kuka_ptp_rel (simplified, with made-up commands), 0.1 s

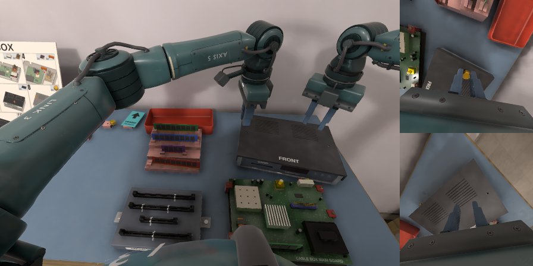R joints 107 31 -112 74 -72 82 -115, 557 -198 112, 0 1 -100, -44 -90 -1, 29. L joints 90 4 -83 62 -93 96 163, 534 -14 108, 0 0 -100, 97 25 0, 17. Torso joints 407. Base. Camera 109 19 439, 70 17 -69, 23 -97 0

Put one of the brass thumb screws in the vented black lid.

L: PTP_REL {A1 -0.53, A2 -0.48, A3 -0.36, A4 -0.46, A5 -0.40, A6 -0.57, A7 -0.13}
L: GRIP(13.8)
